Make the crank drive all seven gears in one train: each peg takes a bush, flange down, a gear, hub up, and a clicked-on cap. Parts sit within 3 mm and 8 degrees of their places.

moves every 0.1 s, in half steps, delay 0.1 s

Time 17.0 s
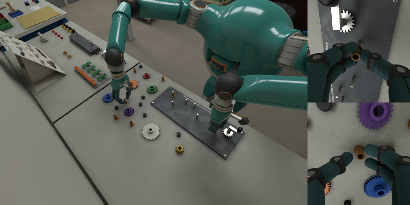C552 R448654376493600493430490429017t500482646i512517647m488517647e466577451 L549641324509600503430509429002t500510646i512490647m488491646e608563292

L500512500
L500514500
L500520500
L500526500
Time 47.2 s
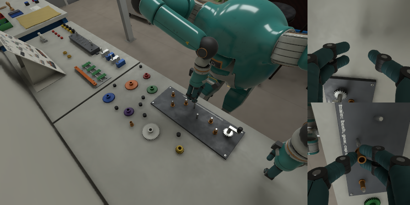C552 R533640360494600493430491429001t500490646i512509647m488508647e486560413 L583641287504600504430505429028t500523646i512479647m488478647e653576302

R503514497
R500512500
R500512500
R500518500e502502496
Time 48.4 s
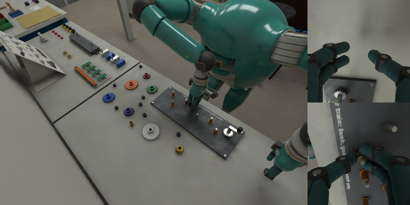C552 R534651359495600494430492429001t500490646i512509647m488508647e486565410 L583641287504600504430505429028t500523646i512479647m488478647e653576302

R500500500
Rt500501499i500499499m500500499
Rt500496500i500504500m500504500
Rt500493500i500507500m500507500
Rt500493500i500507500m500507500
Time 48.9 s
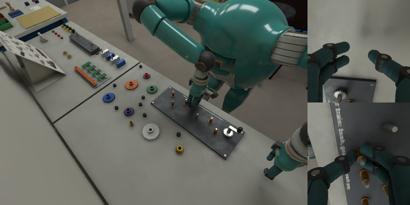C552 R534651359495600494430492429005t500488646i512511647m488511646e486565410 L583641287504600504430505429028t500523646i512479647m488478647e653576302

Ri500505500
hold
Ri500501500
R500496500
R500484500
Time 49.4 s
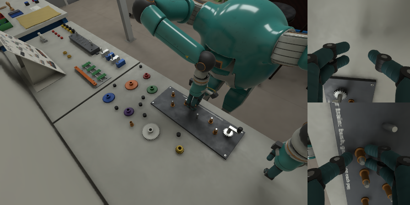C552 R534651359495600494430492429017t500482646i512517647m488516646e486565410 L583641287504600504430505429028t500523646i512479647m488478647e653576302

R497470500
R481454495
R458446490
R430460485e478488536
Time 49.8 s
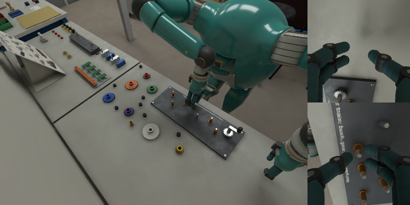C552 R532645359495600494430492429017t500482646i512517647m488517646e485563412 L583641287504600504430505429028t500523646i512479647m488478647e653576302

R408482480e472502536
R398494478e471512531
R397496476498500501500
R397500476
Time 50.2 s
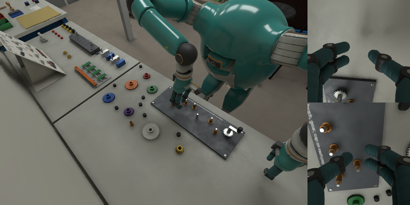C552 R513639355496600494430493429017t500482646i512517647m488517646e480563420 L583641287504600504430505429028t500523646i512479647m488478647e653576302

R398502478500500503500
R397504476
R397506476e490520503
R398510478497500503500e492520499
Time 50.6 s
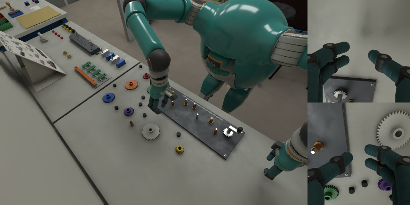C552 R488640349495600494430492429017t500482646i512517647m488517646e474569424 L583641287504600504430505429028t500523646i512479647m488478647e653576302

R400512476e493524495
R404518478
R414522480500500503500
R440526484
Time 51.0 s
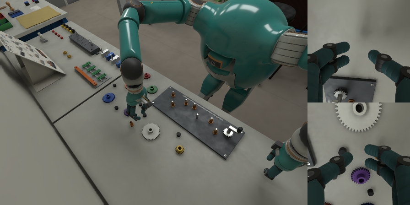C552 R468642345494600493430491429017t500482646i512517647m488517646e474574423 L583641287504600504430505429028t500523646i512479647m488478647e653576302

R467524491
R487514497
R497504500
hold
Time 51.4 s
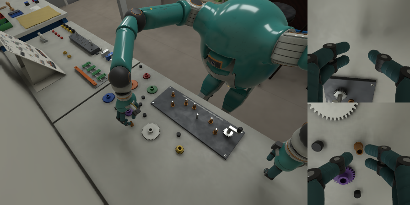C552 R459647343493600493430490429017t500482646i512517647m488517646e474579420 L583641287504600504430505429028t500523646i512479647m488478647e652576302

hold
R500522500
R500542500
R500536500
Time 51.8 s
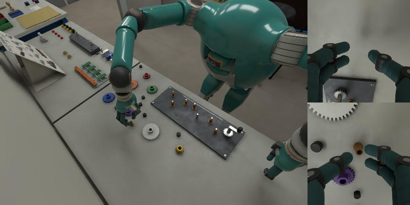C552 R460649343493599493430490429017t500482646i512517647m488517646e473580420 L583641287504600504430505429028t500523646i512479647m488478647e652576302

R500518500
hold
hold
hold
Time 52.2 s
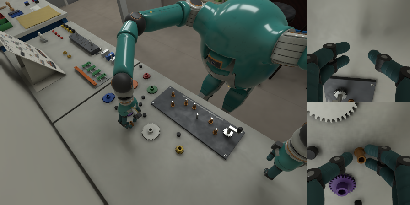C552 R460654343493599493430490429017t500482646i512517647m488517646e473582420 L583641287504600504430505429028t500523646i512479647m488478647e652576302

Rt500505500i500495500m500496500
hold
Rt500505500i500495500m500496500
Rt500505500i500494500m500495500
Rt500505500i500494500
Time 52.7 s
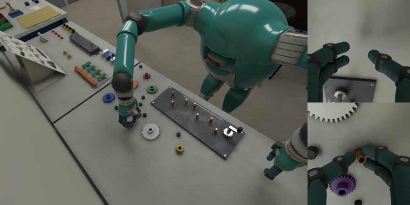C552 R460654343493599493430490429009t500487646i512512647m488513646e473582420 L583641287504600504430505429028t500523646i512479647m488478647e653576302

Rt500505500i500494500m500495500
Rt500502499i500498499m500499499
Rt500504498i500498499m500497499
R500492500i500498498
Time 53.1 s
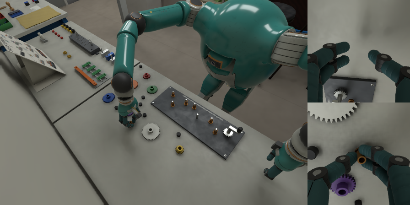C552 R460654343493599493430490429003t500490646i512508647m488511647e473582420 L583641287504600504430505429028t500523646i512479647m488478647e653576302

R503476500t500505498i500497499m500496499
R524458501e504468505 Le500502500
R555448504e508452506
R582450505
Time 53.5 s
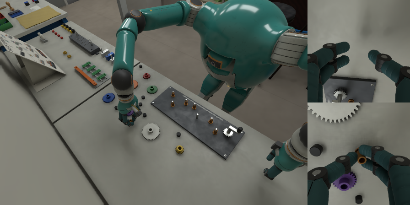C552 R462649343493599493430490429002t500490646i512508647m488511647e473579420 L583641287504600504430505429028t500523646i512479647m488478647e652576302

R599460507
R606474506
R609482506
R609486506e523470484
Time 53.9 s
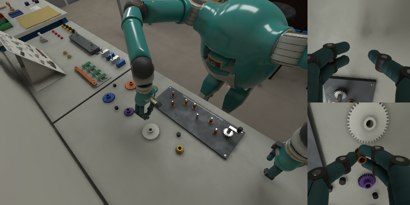C552 R482640344492599492430489429002t500491646i512508647m488511647e476570421 L583641287504600504430505429028t500523646i512479647m488478647e653576302

R609488506
R609492506
R609496506
R609498506e540480464
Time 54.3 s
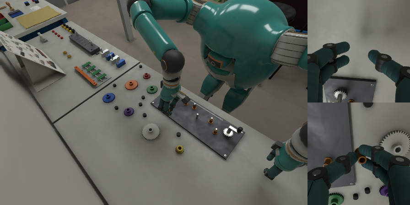C552 R506638345493599492430489429002t500491646i512508647m488511647e481565416 L583641287504600504430505429028t500523646i512479647m488478647e652576302

R605502504
R589506504
R562508506
R534506503500500500500
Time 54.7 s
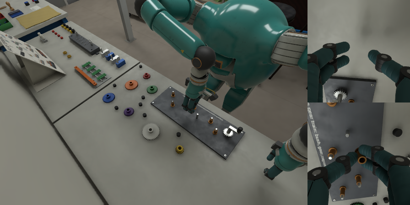C552 R528638346493599492430489429002t500491646i512508647m488511647e490561408 L583641287504600504430505429028t500523646i512479647m488478647e652576302

R513504500
hold
hold
hold
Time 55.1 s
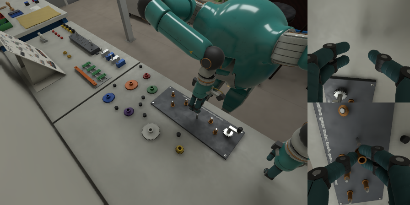C552 R533639346493599492430489429002t500491646i512508647m488511647e492561406 L583641287504600504430505429028t500523646i512479647m488478647e652576302

R506508495
R510516490
R508516491
R503512497
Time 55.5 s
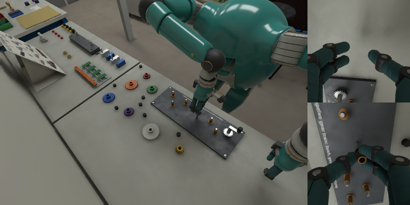C552 R534641345493599492430490429002t500491646i512508647m488511647e493563405 L583641287504600504430505429028t500523646i512479647m488478647e653576302

R500512500
R500512500
R500518500
R500524500
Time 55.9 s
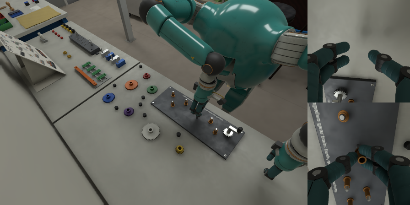C552 R534644345493599492430489429002t500491646i512508647m488511647e493564404 L583641287504600504430505429028t500523646i512479647m488478647e653576302

R500528500e503506495
R500526500e503506495
R500522500
R500516500
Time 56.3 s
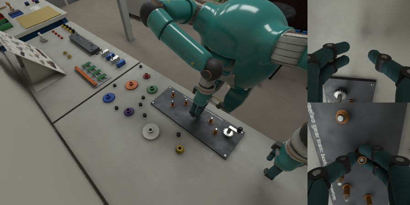C552 R534650345493599492430489429002t500491646i512508647m488511647e493567402 L583641287504600504430505429028t500523646i512479647m488478647e653576302

R500508500
hold
hold
hold
Rt500500499i500501499m500500499
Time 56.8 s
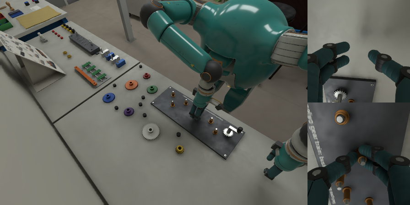C552 R534651345493599492430489429002t500491646i512508647m488511647e493567402 L583641287504600504430505429028t500523646i512479647m488478647e653576302

Rt500493500i500508500m500506500
Rt500488500i500512500m500510500
Rt500489500i500512500m500510500
hold
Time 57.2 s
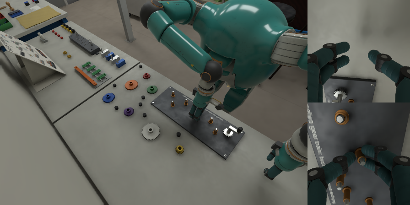C552 R534651345493599492430489429013t500484646i512514647m488515647e493567402 L583641287504600504430505429028t500523646i512479647m488478647e653576302

Ri500503500m500503500
Ri500501500
R500498500
R500486500
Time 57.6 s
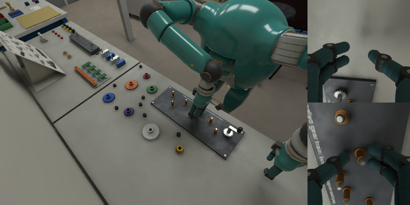C552 R534651345493599492430489429027t500478645i512521647m488521647e493567402 L583641287504600504430505429028t500523646i512479647m488478647e653576302

R496470501
R478458508
R454456517
R426470527502500499500
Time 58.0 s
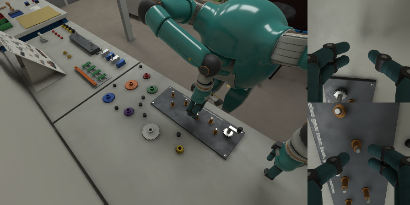C552 R531644346493599492430489429027t500478645i512521647m488521647e492565405 L583641287504600504430505429028t500523646i512479647m488478647e653576302

R407488535e446496563
R397498538502500499500e445500569
R396500537502500499500e448506569
R396500537e454510567
